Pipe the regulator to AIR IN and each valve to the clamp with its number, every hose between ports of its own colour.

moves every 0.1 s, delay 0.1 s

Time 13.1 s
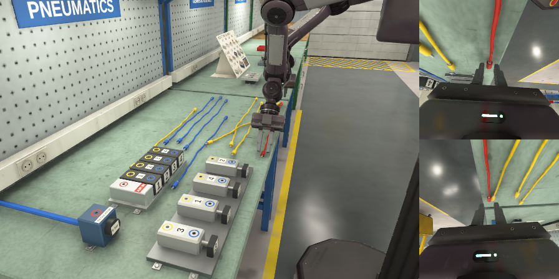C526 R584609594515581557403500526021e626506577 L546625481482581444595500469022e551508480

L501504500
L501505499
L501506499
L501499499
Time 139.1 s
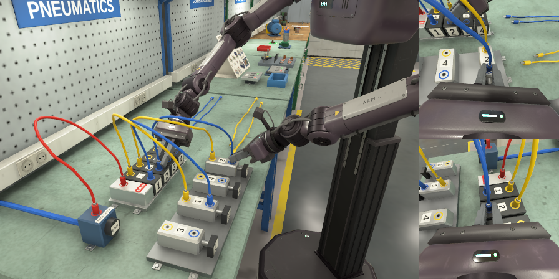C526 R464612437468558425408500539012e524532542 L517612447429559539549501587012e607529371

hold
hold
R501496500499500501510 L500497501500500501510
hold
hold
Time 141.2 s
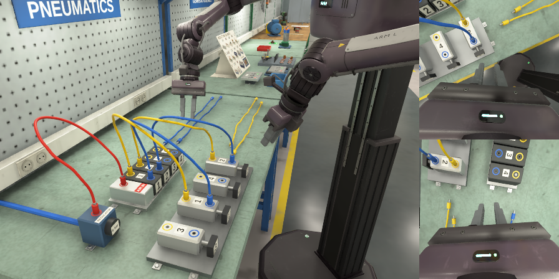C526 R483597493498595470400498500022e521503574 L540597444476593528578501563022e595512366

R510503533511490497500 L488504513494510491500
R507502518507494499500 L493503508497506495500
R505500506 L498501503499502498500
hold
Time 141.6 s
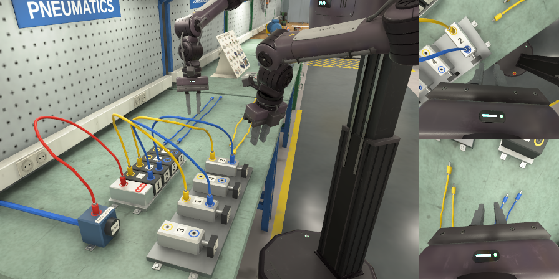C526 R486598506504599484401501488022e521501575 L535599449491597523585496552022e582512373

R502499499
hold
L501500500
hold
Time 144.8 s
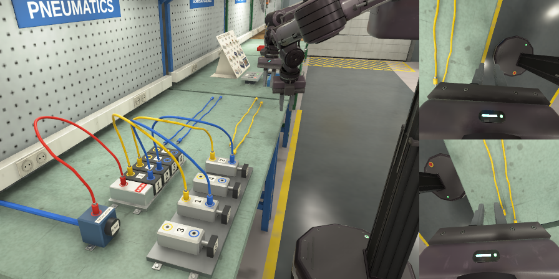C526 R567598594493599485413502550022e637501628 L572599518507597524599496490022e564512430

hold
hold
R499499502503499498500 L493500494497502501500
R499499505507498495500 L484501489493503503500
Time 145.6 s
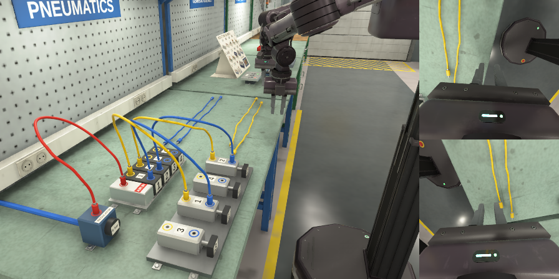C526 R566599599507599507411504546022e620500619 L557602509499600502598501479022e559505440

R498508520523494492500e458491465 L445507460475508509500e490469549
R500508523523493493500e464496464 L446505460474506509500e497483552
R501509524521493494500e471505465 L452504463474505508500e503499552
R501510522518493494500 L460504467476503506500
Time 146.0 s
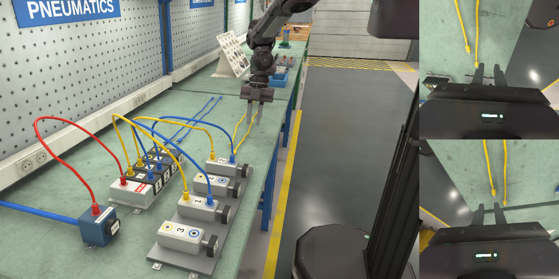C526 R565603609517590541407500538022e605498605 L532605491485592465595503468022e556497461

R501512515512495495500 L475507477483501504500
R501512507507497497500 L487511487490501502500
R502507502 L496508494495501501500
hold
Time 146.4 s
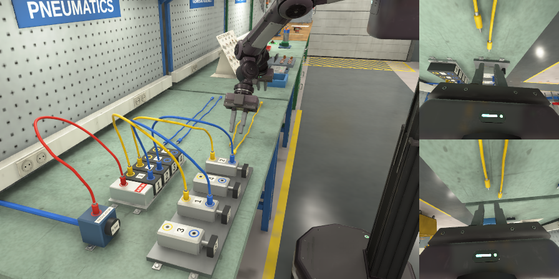C526 R564609615519581556405500532022e602503597 L521609483480581445594499465022e559503472

hold
hold
hold
hold
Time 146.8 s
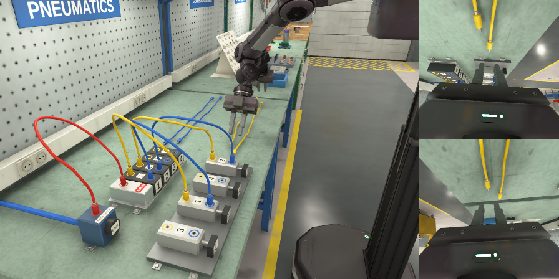C526 R564609615519581556405500532022e602503597 L522609483480581445594500465022e559503472

hold
R502499499
hold
hold
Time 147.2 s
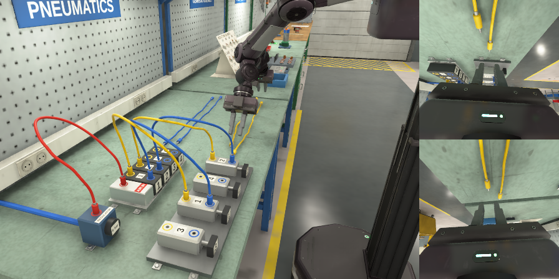C526 R564609615519581556405500532022e602503597 L522609483480581445594500465022e559503472

hold
R502514499500499500500 L500514498500499501500
R502529499500498500500 L500529498500498501500
R502534499500498500500 L501534499
R501531500 L500531499
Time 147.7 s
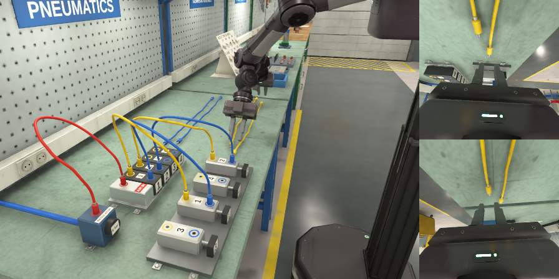C526 R565617615518581556405500530022e602510593 L521617482480581444594500467022e563512476

R502523500 L501523499
R502513499 L502513499e513519508
R501505498 L502505499
hold
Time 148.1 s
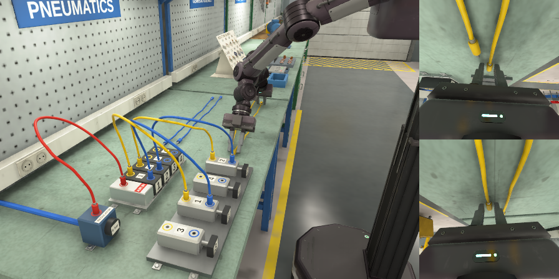C526 R565626615518581556405500530022e602516588 L521626483480581444594500467022e568519479

R502500499
R502500499500499500478 L502500498500500500478
hold
hold
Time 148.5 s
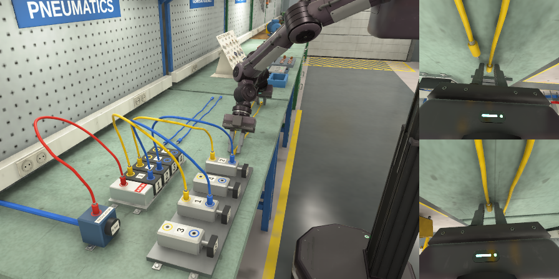C526 R565626615517581557404500529022e602516588 L521626483480581444594501467022e568519479

hold
hold
hold
hold
hold
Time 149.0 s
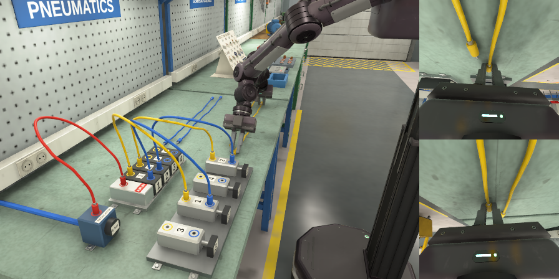C526 R565626615517581556404500529012e602516588 L522626483480581444594500467012e568519480

R500492498498500501500 L501493500503500499500
R500482495494501502500 L502483504506500498500
R499469491488501504500 L506470512512499496500e477470466
R498460485482500506500 L511460521518500494500
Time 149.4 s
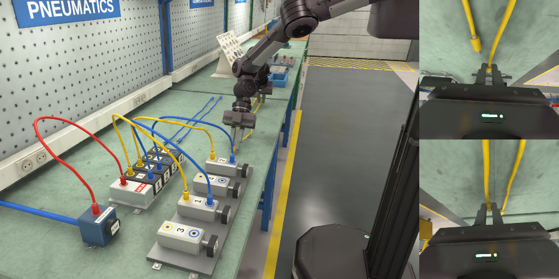C526 R564619613515586548404500529012e604507598 L522620485483586453594500467012e561511470

R497458481476501508500 L514458531523500492500
R495462478472501510500 L519462539527499491500
R492468477471501511500 L521468545528499491500
R490473476471502511500 L523474548529499491500e501499464
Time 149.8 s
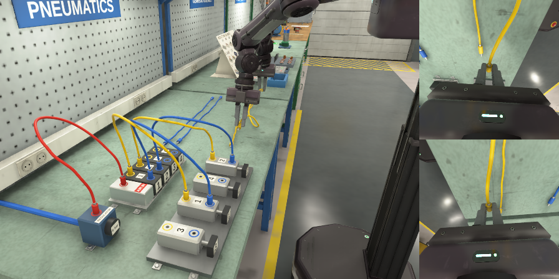C526 R561603604502599511405498531012e618493619 L529603502494599488595502468012e556498449

R488477476471503511500 L525478550529499491500
R486478476471504512500 L528480550529498492500
R483479476471505512500 L532481552529496492500
R479480478472507512500 L538482552530495493500
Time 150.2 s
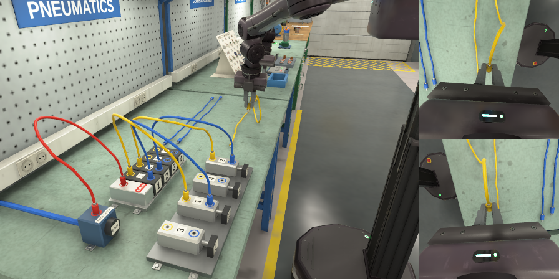C526 R555593593485594469407498538012e632494628 L541594525505595531596504473012e559502436

R472481482473509512500 L545484549530493493500
R466483487475512511500 L550487542529491493500
R461488495479515509500 L552492527526489494500
R459494503483516507500 L550496511522487495500
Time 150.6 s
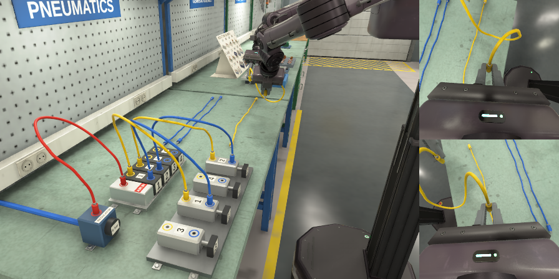C526 R540586588463573442416501554012e636501628 L561589543506573568599504487012e566513424

R467498507489513505500 L539499499516489496500
R478501506494509503500 L526501494509492497500
R489501504498505501500 L513502495504496498500
hold
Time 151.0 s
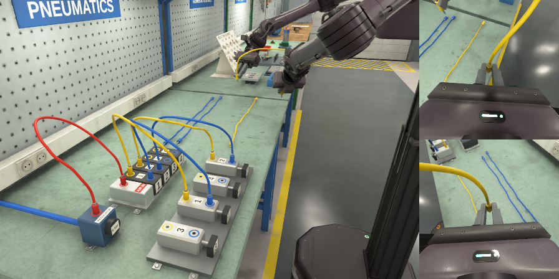C526 R529586591452564440424504565012e633506625 L573589542499561579600501501012e574519416

hold
hold
hold
hold
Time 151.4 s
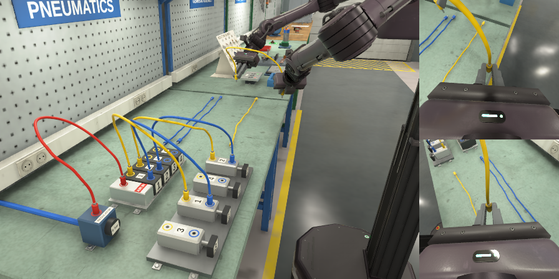C526 R529586591452564440424504565012e633506625 L573589542499561579600500501012e574519416

hold
hold
L501499499
hold
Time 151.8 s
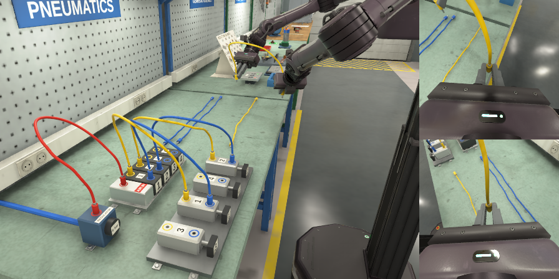C526 R529586591452564440424504565012e633506625 L573589542499561579600500500012e574519416

hold
hold
B502502504
B507506514
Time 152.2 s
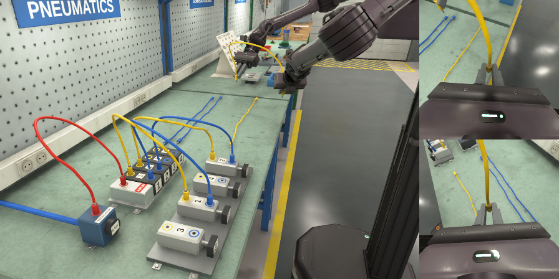C526 R529586591452564440424504565012e632506625 L573589542499562579600501501012e574519415

B512512528
B518517541
B523522551
B526526560
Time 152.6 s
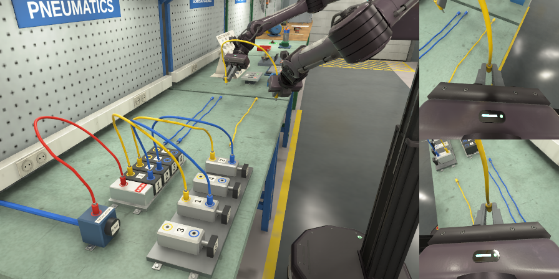C526 R510586570459564435417504555012e608506615 L559589527490562578599500512012e576519401

B528530567
B530531571
B531532573
B531532574
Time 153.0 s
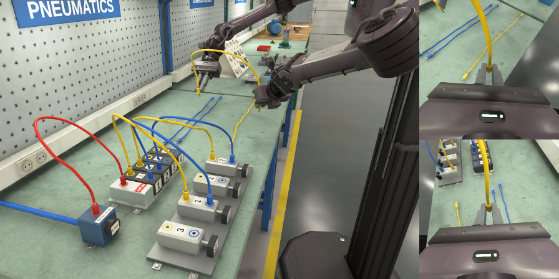C526 R482586525474564428407504536012e569506592 L540589493473562574594500534012e583519374

B530531572
B528529566
B525526559
B522522550
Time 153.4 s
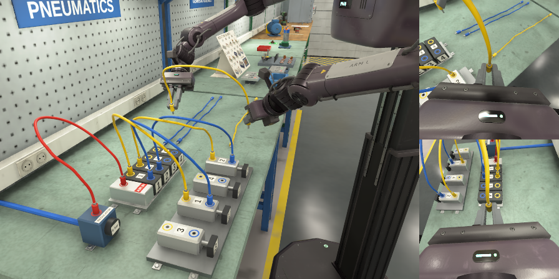C526 R466587478490564424401504516012e537506561 L528589459459561567585500552012e595519351

B517517539
B512511527
B506505514
hold
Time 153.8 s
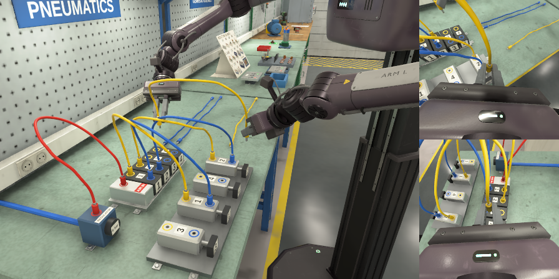C526 R462586456497565424400503507012e525506546 L526589442453561563580500560012e602519342

hold
hold
hold
hold
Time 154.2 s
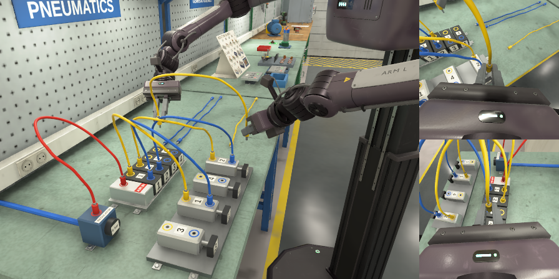C526 R462586458496564423400504508012e525506546 L526589444453562563580501560012e602519343

hold
hold
hold
hold
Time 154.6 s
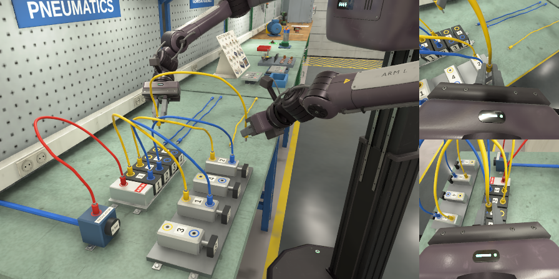C526 R462586457497564424400504507012e525506546 L526589444453561563580500560012e602519343

hold
hold
hold
hold
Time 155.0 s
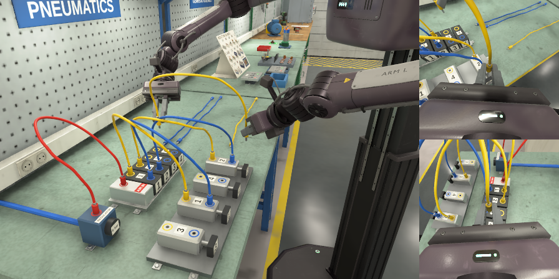C526 R462586457497564423400504507012e525506546 L526589444453561563580500560012e602519343

hold
hold
R501500502500502500500 L500496490499497499500
R500500504500505501500 L498493477498494497500
R499500506499510502500 L494490459497488495500
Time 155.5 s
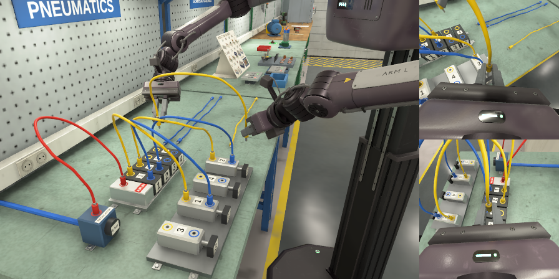C526 R462587458495564424401504510012e526507548 L526588441452563561578500562012e604517341

R497500507499513502500 L489488444497482495500
R496501508499514502500 L482489436499478497500
R495501507499513502500 L475493433500476501500
R496503505499512502500 L468499434501476504500
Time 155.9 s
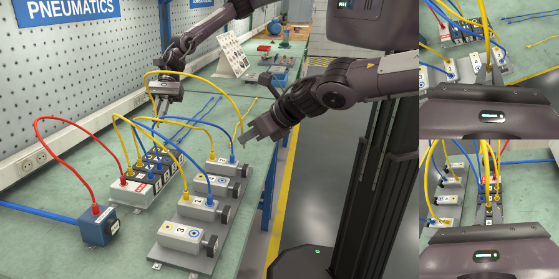C526 R460587461479563425404501528012e531509554 L519583416440567544558498582012e614510336

R497506505499510502500 L463505436502477506500
R499512506499508501500 L460511440502482507500
R501517508498506501500 L460517445501487506500e487509505
R502522508498504501500 L465526453500492504500
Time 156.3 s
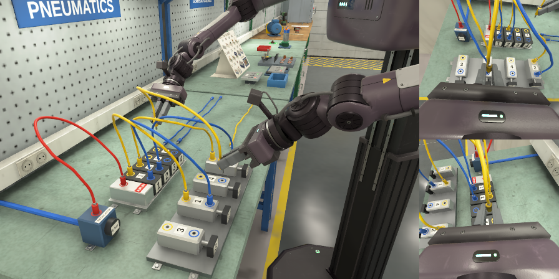C526 R458591463467561428409500542012e534512556 L502587388424560525531499595012e614512336

R503525508498503501500 L471532462499496502500
R503520506498502501500 L483530476
R503512503 L493523489
R503504501 L499512497
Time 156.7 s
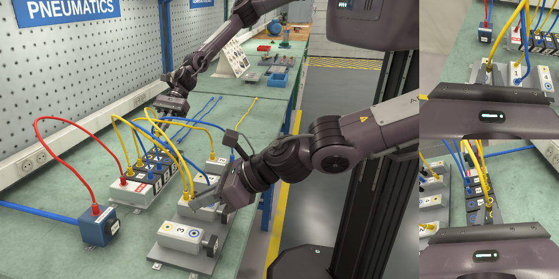C526 R459601466463559428411500545012e535517555 L491600373422559520525500597012e607518340

R502501501
hold
R501499500
L501500501
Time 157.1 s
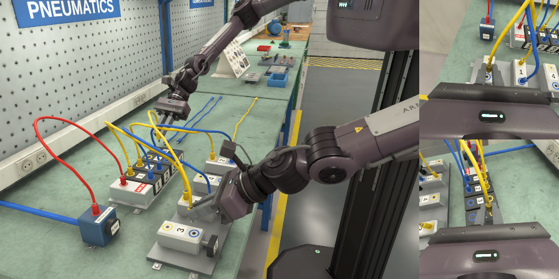C526 R459602467463559428411500545012e535517555 L491602373422559520525500597012e607518340

hold
hold
R501498500
hold
